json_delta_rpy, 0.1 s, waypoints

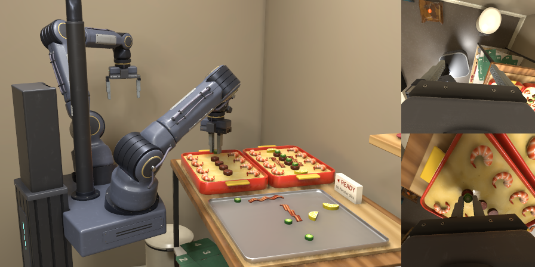R 510 54 91, 0 0 -100, 43 -90 0, 20. L 310 433 264, 0 0 -100, 96 -27 0, 110. Base. Camera -488 -1331 601, 54 80 -25, 83 -56 0

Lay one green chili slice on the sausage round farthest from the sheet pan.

{"right": {"position": {"x": 0.6, "y": 1.1, "z": -15.8}, "rotation": {"roll": 0.0, "pitch": 0.1, "yaw": -0.1}, "grip": 0.17}, "left": {"position": {"x": 0.2, "y": -0.9, "z": 0.6}, "rotation": {"roll": -0.2, "pitch": 0.0, "yaw": -0.8}}, "base": {"forward": 0.3, "left": -0.1, "turn_left": 0.0}}
